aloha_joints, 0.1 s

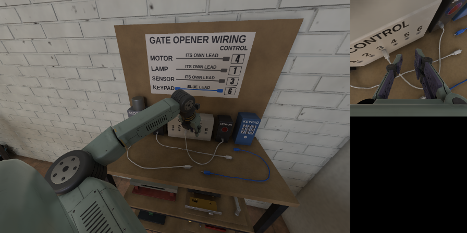R joints -93 99 69 110 84 77 -19, 700 263 118, 52 -1 -86, -3 -100 -1, 28. Torso joints 575. Base. Head 36 29. Camera 230 53 490, 71 51 -49, 58 -81 0
[-1.625, 1.725, 1.210, 1.919, 1.474, 1.338, -0.328, 0.23, 0.575, 0.000, 0.000, 0.000, 0.624, 0.515]

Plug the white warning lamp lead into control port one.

[-1.594, 1.698, 1.185, 1.916, 1.413, 1.346, -0.190, 0.23, 0.575, 0.000, 0.000, 0.000, 0.621, 0.515]
